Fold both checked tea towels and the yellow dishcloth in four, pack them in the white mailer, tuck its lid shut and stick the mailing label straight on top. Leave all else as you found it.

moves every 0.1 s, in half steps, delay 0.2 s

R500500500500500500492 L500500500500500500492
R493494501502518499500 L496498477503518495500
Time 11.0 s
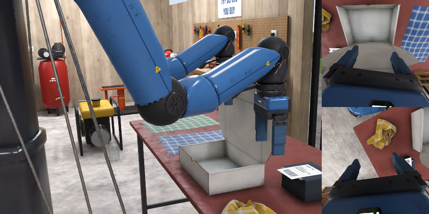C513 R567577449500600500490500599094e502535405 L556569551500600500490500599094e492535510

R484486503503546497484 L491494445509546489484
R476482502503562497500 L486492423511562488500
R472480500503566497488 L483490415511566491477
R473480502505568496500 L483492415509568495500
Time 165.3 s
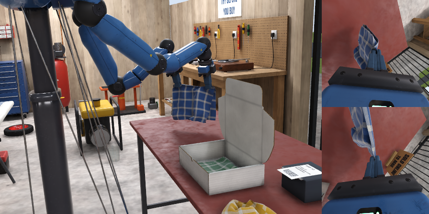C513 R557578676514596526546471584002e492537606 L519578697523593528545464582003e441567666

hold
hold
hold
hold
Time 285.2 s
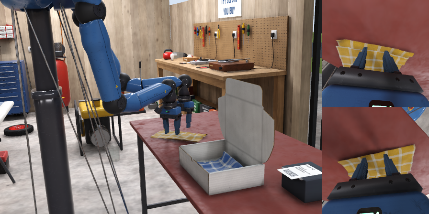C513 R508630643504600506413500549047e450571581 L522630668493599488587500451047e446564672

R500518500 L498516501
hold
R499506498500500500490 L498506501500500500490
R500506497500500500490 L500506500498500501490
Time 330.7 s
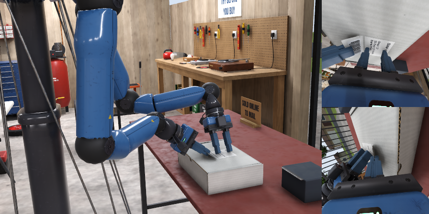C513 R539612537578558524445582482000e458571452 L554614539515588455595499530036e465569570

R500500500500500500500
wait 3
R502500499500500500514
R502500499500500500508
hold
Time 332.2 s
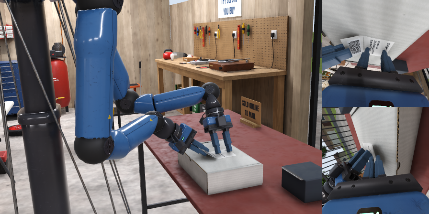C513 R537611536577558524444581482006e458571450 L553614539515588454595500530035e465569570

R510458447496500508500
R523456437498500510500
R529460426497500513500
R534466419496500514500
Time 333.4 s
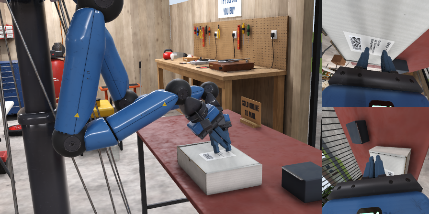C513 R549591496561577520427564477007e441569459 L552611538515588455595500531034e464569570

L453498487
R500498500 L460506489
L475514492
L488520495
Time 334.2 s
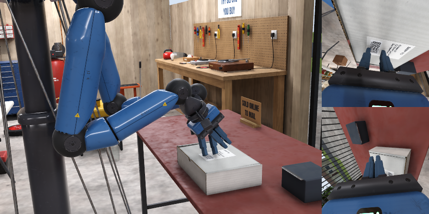C513 R549591496561577520427564477007e441569459 L541614535515588454595500530028e453572570

hold
hold
hold
L497504503
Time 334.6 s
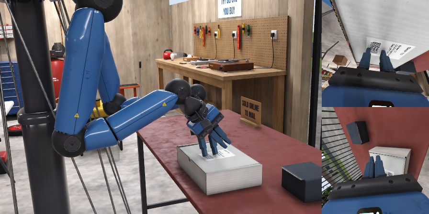C513 R549591496561577520427564477007e441569459 L541614535515588454595499530029e453572570

L491486520
R500500500500500500512 L482464544500500503507
L473454561
R498500501500500500524 L466458575500500500514
L461462582
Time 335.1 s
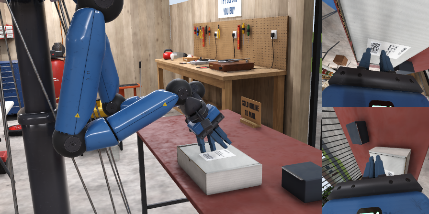C513 R549591496561577520427564477007e441569459 L538609541514588454595500530029e450572572

R500500500499500498525 L458466587500500500508
L458466590
R500500500500500500511 L458468593502500499508
L460468593504496492500
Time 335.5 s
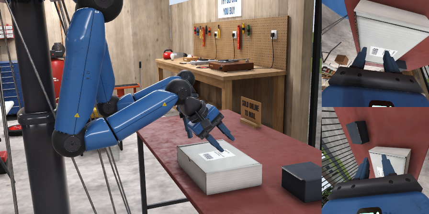C513 R549591496562576519427565476043e441569459 L529601560515587454595500531051e445573573

R500500500500500500512 L462466595504492483507
L461466597508488478500
L464470590509486480500
L478482555508492488500
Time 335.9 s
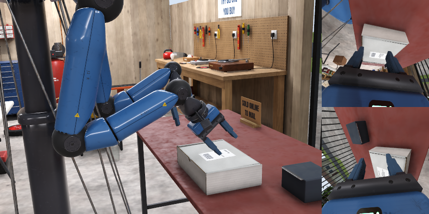C513 R549591496561576519427564476066e441569459 L521593580525587457593490535066e438573573

L494494518
hold
hold
hold
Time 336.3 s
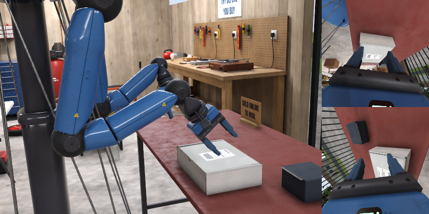C513 R549591496562576519427565476066e441569459 L517590590534586462590481539066e437573572

hold
R497498500 L498500501
L500500503
hold
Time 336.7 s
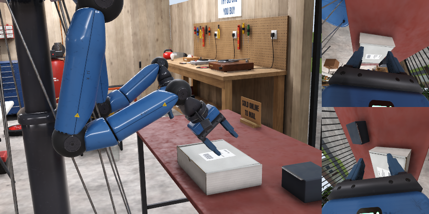C513 R549591496562576519427565476066e440569459 L517590590534586462590481539066e437573572

hold
hold
hold
hold
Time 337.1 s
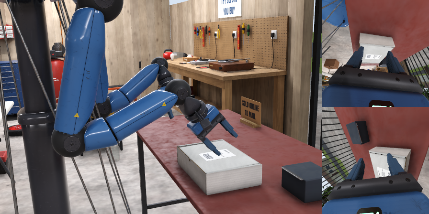C513 R549591496561576519427564476066e440569459 L517590590534586462590482539066e437573572

hold
hold
hold
hold
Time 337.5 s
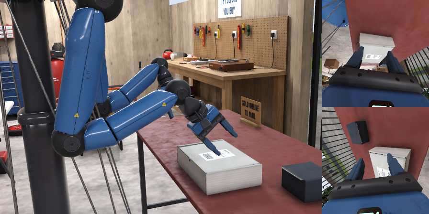C513 R549591496562576519427564476066e440569459 L517590590534586462590481539066e437573572

hold
hold
hold
hold
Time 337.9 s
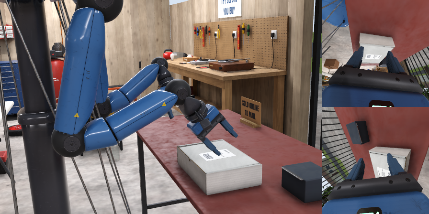C513 R549591496561576519427564476066e440569459 L517590590534586462590481539066e437573572

done
